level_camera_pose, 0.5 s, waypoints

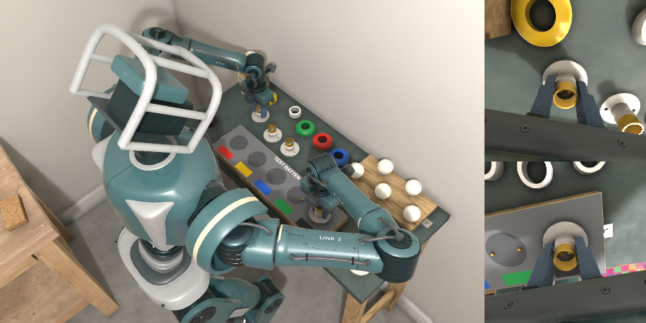R 96 1135 633, 1 100 0, 66 0 -75, 28. L -67 1170 1050, 1 100 0, 64 0 -77, 28. Base. Camera 1195, -9 81 58, 99 11 0
R524784408501600500566500425028 L483793512501600500564500423028 B500500500

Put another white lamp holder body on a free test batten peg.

R524785408501600500566500425022 L483793512501600500564500423022
